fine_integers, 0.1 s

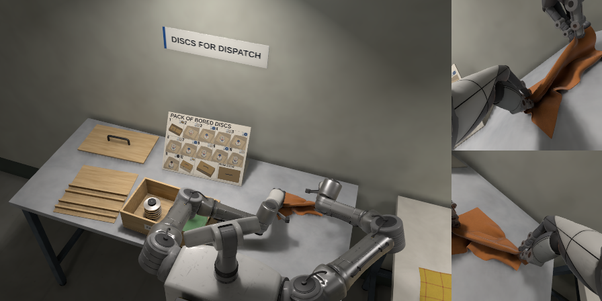R 771 -224 82, 0 0 -100, 100 7 0, 0, tips 17 42 134, 26 53 135, 5 53 136, -12 51 132. L 743 -47 28, 42 -2 -91, -90 5 -42, 0, tips 17 -43 135, 26 -57 136, 4 -52 136, -11 -51 131. Base. Camera -551 -181 1539, 70 22 -68, 32 -95 2
77114,-22371,8208,-21453,-22942,19,0,1712,4202,13428,2647,5329,13548,454,5276,13557,-1161,5130,13157,74312,-4679,2796,-19308,20337,-4491,0,1726,-4320,13488,2564,-5661,13637,384,-5202,13613,-1124,-5107,13125,0,0,0

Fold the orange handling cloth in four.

77073,-22390,8300,-21446,-22939,-48,0,2111,7296,11927,1965,3481,12653,527,4299,13035,-1162,5181,13153,74377,-4665,3029,-19310,20343,-4500,0,2162,-7864,11750,2057,-3529,12634,538,-4148,12998,-1120,-5217,13137,7,2,0
